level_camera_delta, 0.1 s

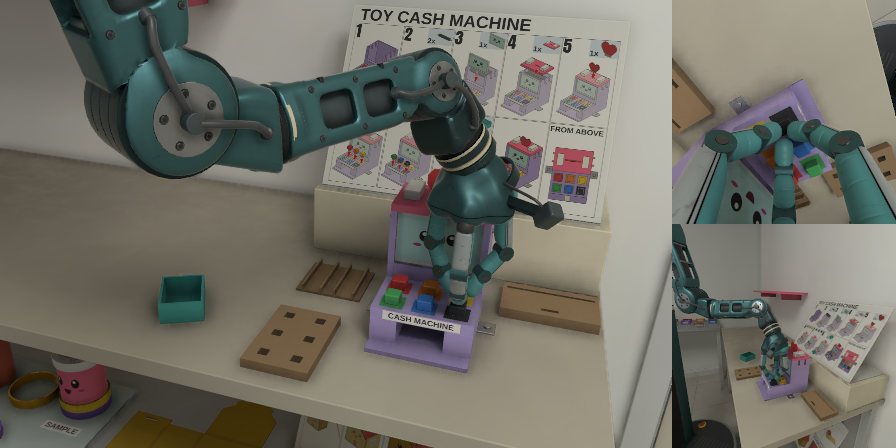R 153 368 640, 0 100 0, -98 0 -21, 7, tips 0 -12 152, 11 6 153, -10 6 153. Base. Camera 456, 1 42 91, 100 -3 0

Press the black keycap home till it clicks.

R500503499500500500493t500502500i497499500m501499500 B500500500
